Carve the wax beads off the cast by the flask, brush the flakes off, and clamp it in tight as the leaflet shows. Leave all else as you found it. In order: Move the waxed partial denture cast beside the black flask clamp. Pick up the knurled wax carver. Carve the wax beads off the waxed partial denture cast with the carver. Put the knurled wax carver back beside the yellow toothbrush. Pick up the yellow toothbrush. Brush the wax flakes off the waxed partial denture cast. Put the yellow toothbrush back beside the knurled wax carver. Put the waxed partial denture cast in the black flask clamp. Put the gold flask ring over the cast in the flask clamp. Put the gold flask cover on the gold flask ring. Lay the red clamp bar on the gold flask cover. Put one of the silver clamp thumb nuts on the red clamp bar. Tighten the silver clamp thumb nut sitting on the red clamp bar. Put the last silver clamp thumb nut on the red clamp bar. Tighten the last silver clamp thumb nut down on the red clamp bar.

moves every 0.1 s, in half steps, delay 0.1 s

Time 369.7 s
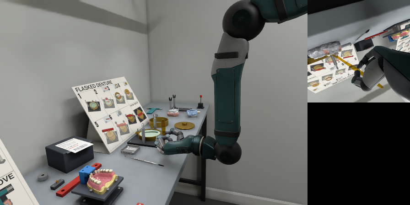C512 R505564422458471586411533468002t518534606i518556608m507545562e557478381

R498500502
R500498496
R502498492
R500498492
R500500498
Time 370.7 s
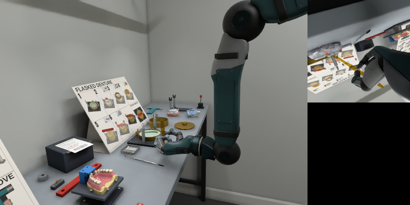C512 R504565422458471586411533468002t517534606i518556608m507545562e557478381

hold
hold
hold
R502500496
R504500492
R505498490500498500500
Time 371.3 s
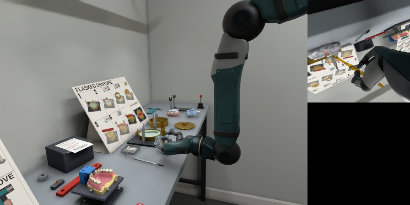C512 R505565421458471586411533468002t517534606i518556608m507545562e556478381

R504498492
R502500498
R498500506
R498500508500502500500
R498502508
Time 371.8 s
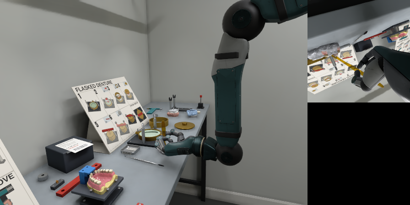C512 R505564420458471586411533468002t517534606i518556608m507545562e556478381

R500502502
R502498494
R503498490500498500500t499504498
R502498492
R500500500
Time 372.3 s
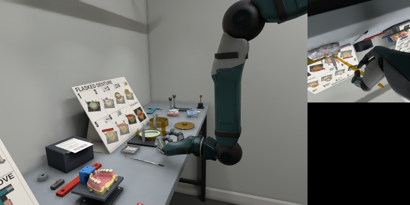C512 R505565420458471586412533467002t517534606i518556608m507545562e556478381

R498500506
R498502508
R500502506500500500500
R500500502
R502498496
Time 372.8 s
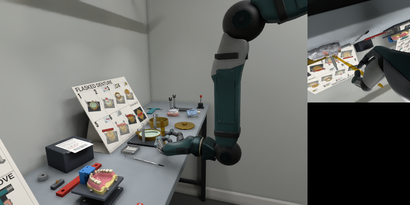C512 R505565421458471586411533468002t517534606i518556608m507545562e556478381

R502498492
R502498492
R500500498
R500500504
R498502508
